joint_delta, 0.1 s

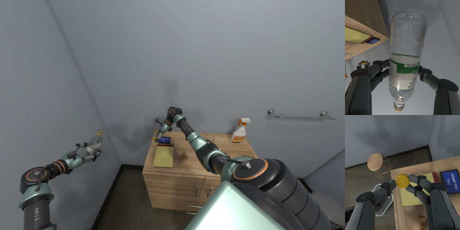R joints 32 27 70 -126 93 -131, 613 -336 1043, 23 48 -85, 62 -74 -25, 20, tips 0 -20 145, 12 20 147, -12 14 146. L joints 35 -6 67 -126 62 4, 718 8 1124, 52 -78 -36, 84 40 36, 50, tips 0 36 145, 12 -30 146, -12 -31 146. Torso joints 867. Camera 123 -58 1645, 62 -53 -58, -65 -76 0

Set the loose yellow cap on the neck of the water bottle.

R548454494478522451485t500525488i500478491m500483492 L499500503499501501485t500476494i500520494m500519495
